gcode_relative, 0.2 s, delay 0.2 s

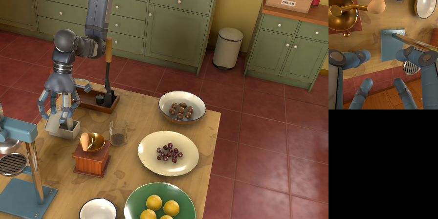R 329 -315 283, 26 -26 -93, -2 -96 26, 61, tips 0 -39 146, 39 0 147, 0 39 147, -39 0 147. Base. Camera 1240 -540 1079, -63 45 -63, 51 86 11

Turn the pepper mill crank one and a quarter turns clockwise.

G91 G1 X0.0 Y0.0 Z0.0 A0.0 B0.0 C0.0 S62.0
M100 (base) -36.4 -35.6 6.6
